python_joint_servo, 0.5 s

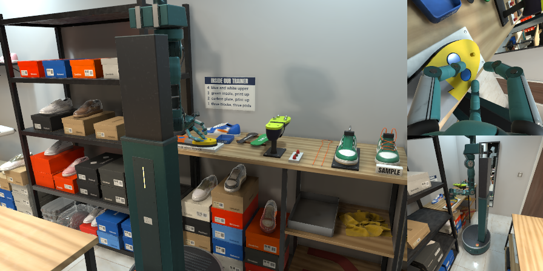R joints -37 -8 113 -40 -88 165, 342 -5 75, 3 -78 -63, -85 -35 39, 41, tips 0 -29 152, 24 14 152, -25 14 152. Torso joints 784. Base. Camera -1141 -853 559, 84 47 -27, 48 -87 -3
arm.servo_j([-0.653, -0.147, 1.973, -0.694, -1.537, 2.877])
arm.gripper.move(0.041)
arm.move_thumb(0.000, -0.029, 0.152)
arm.move_index(0.024, 0.014, 0.152)
arm.move_middle(-0.025, 0.014, 0.152)
torso.move(0.784)
base.move(0.000, 0.000, 0.000)

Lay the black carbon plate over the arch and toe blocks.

arm.servo_j([-0.641, -0.147, 2.016, -0.683, -1.555, 2.844])
arm.gripper.move(0.042)
arm.move_thumb(0.000, -0.030, 0.152)
arm.move_index(0.026, 0.015, 0.152)
arm.move_middle(-0.026, 0.016, 0.152)
